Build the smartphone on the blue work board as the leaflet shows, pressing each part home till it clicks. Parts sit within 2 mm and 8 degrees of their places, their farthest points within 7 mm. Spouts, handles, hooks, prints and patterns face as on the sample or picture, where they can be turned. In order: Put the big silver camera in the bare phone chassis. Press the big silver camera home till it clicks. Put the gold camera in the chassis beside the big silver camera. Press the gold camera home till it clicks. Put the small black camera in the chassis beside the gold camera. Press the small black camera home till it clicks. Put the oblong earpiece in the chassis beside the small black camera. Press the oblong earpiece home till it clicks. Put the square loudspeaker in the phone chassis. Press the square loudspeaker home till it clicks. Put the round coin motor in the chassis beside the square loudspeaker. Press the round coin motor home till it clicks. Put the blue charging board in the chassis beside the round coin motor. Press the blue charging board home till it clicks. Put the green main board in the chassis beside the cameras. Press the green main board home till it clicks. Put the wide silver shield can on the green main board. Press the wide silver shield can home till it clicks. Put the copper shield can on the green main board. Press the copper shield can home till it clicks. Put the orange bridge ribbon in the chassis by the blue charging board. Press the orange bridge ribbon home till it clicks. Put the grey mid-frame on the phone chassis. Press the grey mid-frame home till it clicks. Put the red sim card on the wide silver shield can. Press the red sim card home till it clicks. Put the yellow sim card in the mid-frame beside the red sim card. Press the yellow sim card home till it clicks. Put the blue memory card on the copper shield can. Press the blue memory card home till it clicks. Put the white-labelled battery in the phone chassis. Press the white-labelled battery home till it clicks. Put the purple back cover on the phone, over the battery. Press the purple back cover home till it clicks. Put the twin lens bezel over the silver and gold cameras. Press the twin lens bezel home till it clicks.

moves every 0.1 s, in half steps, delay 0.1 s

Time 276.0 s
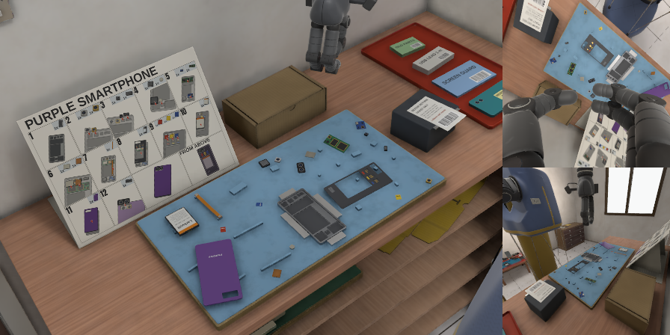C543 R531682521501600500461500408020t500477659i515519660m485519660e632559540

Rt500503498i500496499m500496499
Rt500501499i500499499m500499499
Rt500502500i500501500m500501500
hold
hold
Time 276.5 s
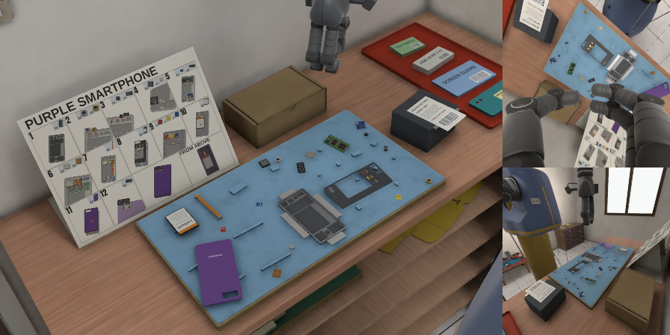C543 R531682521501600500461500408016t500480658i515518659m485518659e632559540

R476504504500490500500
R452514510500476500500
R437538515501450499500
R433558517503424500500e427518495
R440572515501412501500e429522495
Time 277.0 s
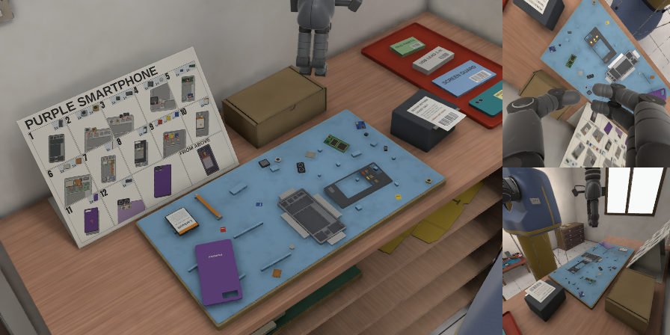C543 R520688524501600500489500401016t500480658i515519660m485519660e618562539

R450576514501408501500e435526498
R459584512500408503500e439532500
R462588509500410503500e442544503
R467594506501416501500e453574520
R473594506501422501500e469604537
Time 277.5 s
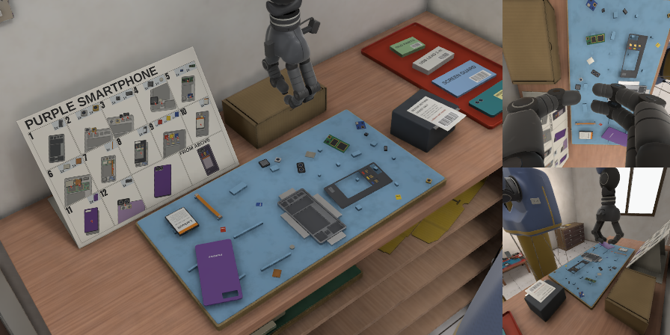C543 R507712528501600500568499427016t500480658i515519660m485519660e600573540

R479596507501432501500e482618542
R483596505501444501500e477598528
R487590501500460503500e477578516
R492578497501472501500e487580518
R497560497501484501500e493570515
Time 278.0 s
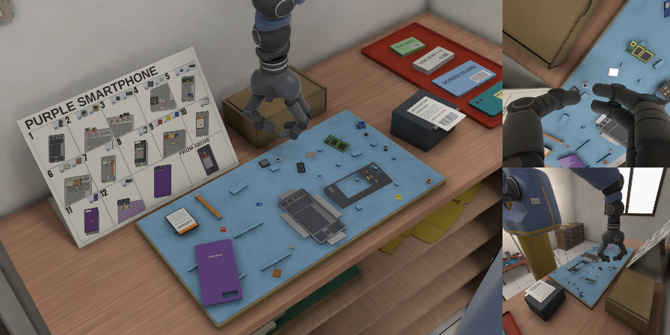C543 R501739530501600500596499472016t500480658i515519660m485519660e594598546

R499542499
R500520497
R500504497501500501500
hold
R500496497
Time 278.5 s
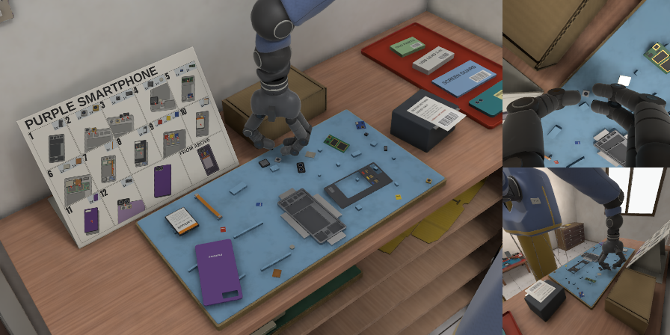C543 R501747530500600500597500477016t500480658i515519660m485519660e593603547

hold
hold
R499496496
R500494494
hold
hold
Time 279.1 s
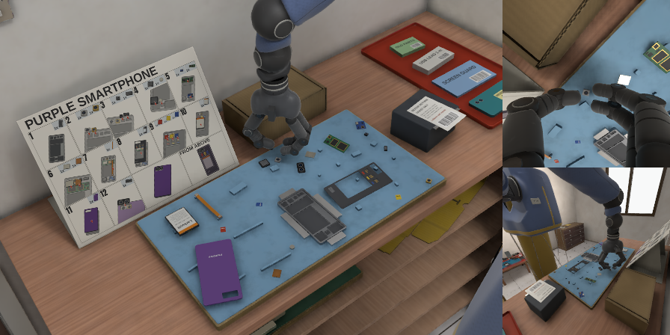C543 R501746530500600500597500477016t500480658i515519660m485519660e594603547

hold
R499514496500502500500
R499528496500504500500
R499528496
R500520497
R500514497
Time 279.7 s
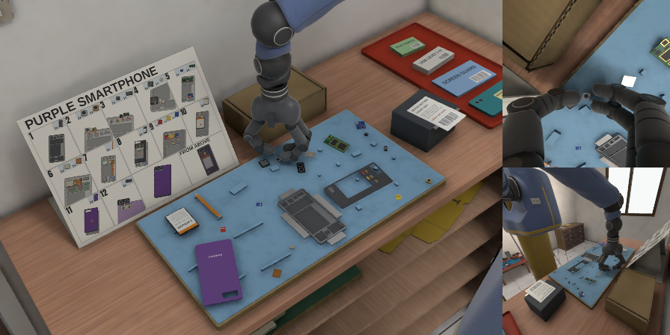C543 R501752529500600500597500475016t500480658i515519660m485519660e592607548

R500510497
hold
hold
hold
R500500497
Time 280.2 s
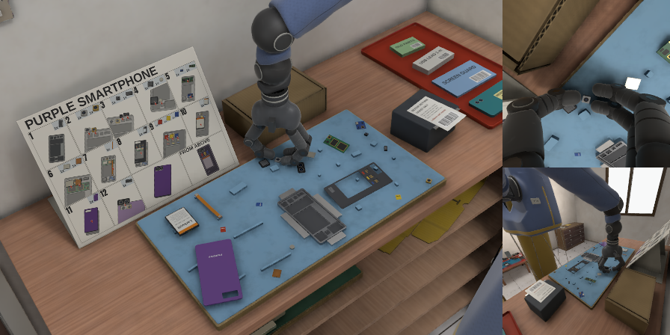C543 R501754529500600500597500475016t500480658i515519659m485518659e592608548

R500502497
hold
Ri500501501m500501501
Rt500499501
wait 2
R500496497m500501502
R500490497
R500490497
Rm500500499
Rm500499499
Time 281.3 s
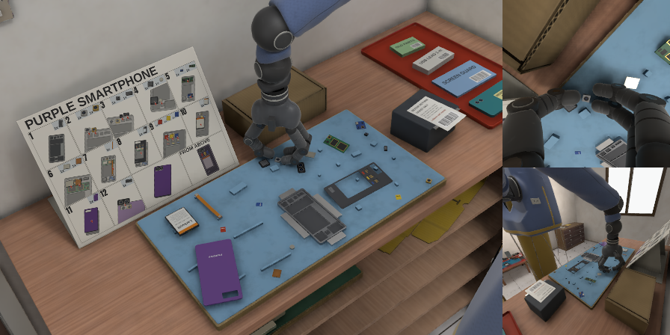C543 R501753529500600500597500475018t500479659i515519660m485519660e592608548

hold
Rt500505500i500495500m500495500
hold
R500498497t500505500i500495500m500495500
Rt500504500i500495500m500495500
Rt500504500i500495500m500495500
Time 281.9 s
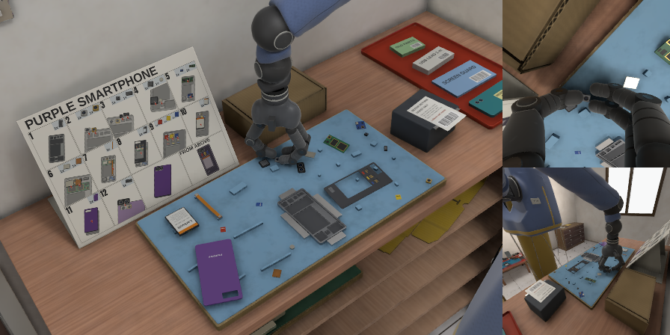C543 R501753529500600500597500475007t500484659i515514660m485514660e592608548

Rt500501500i500495500m500498500
Rt500499499i500495500m500499499
Rt500502498i500499499m500497498
Rt500504497i500499498m500496497
Rt500506497i500499498m500495498
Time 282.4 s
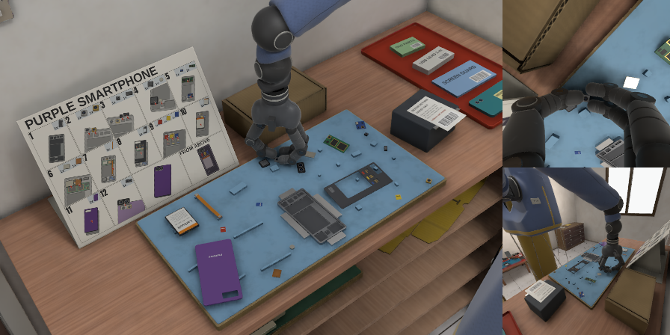C543 R501753529500600500597500475003t500485659i515508660m485513661e592608548

Rm500495497
Rm500494497
Rm500493496
hold
hold
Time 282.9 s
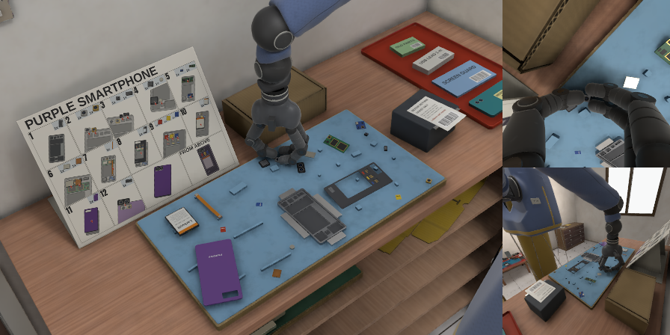C543 R501753529500600500597500475002t500486659i515508659m485514661e592608548

R500494497
R500488497
R500480497
R500476494500502500500
R502472479500508500500
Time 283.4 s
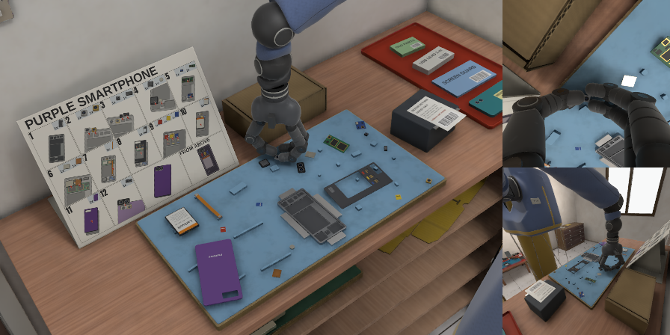C543 R501750529499600500597500475002t500486659i515508659m485514661e593606548

R504472458500516500500e501490499
R505478432500526500500e494496497
R505484412500536500500e489506497
R507492403499540499500e482514495
R507500403499538499500e473520492
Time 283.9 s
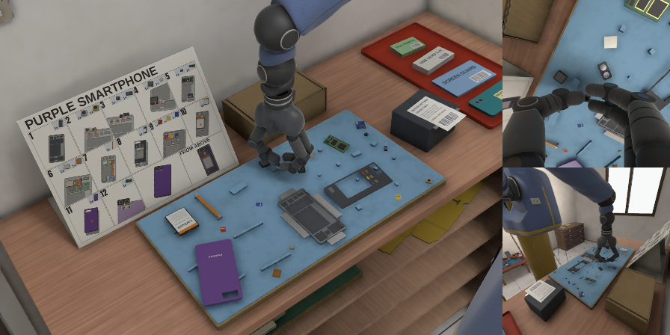C543 R503745513499600500588501453002t500486659i515508658m485514661e592604547

R507508411500536500500e475524494
R506512422500532500500
R504514444499522499500
R502514468499512499500
R500510486
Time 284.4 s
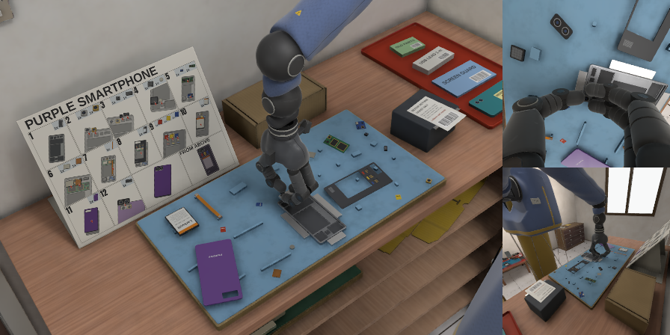C543 R504748492500600500571500430002t500486659i515508658m485514661e584611545

hold
hold
hold
R501504499499504501500
R501510499499508501500
R501510499
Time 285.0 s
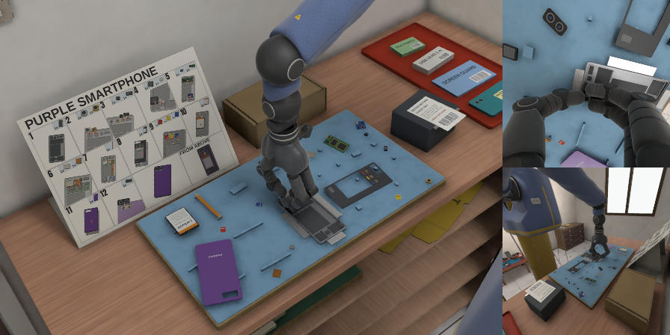C543 R504750492499600499569500428002t500486659i515508658m485514661e585613545

R500506497
hold
hold
hold
R500496497t500502499m500496498
Rt500501500m500499500
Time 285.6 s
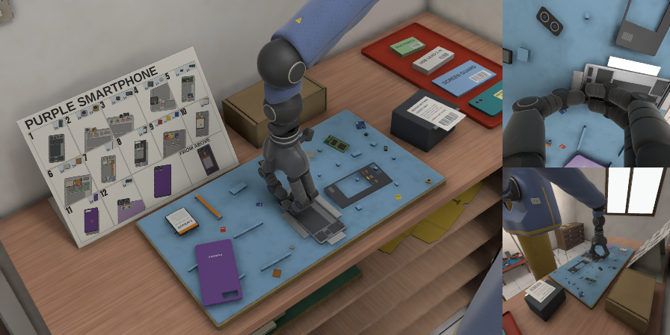C543 R505751492499600499568500427002t500486659i515508658m485514661e585613545

R499496499t500498500i500502500m500502500
R499496499t500497500i500503500m500503500
R500494497t500495500i500506500m500505500
R499494496i500508501
R487496495498500504500i500507501m500502499
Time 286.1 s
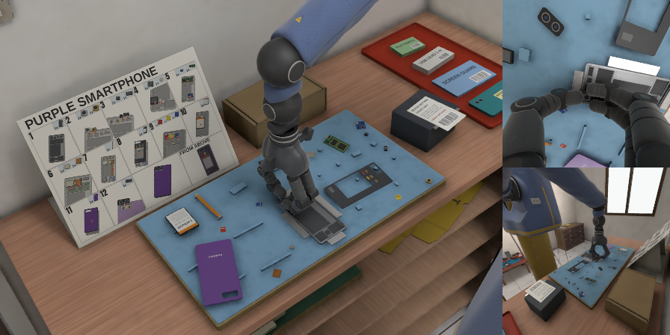C543 R504751492499600499568500427010t500482659i515512658m485517661e585613545

R473496495497500506500
R468496492494500506500i500502501
R469498491494500506500
R482500495
R494502497
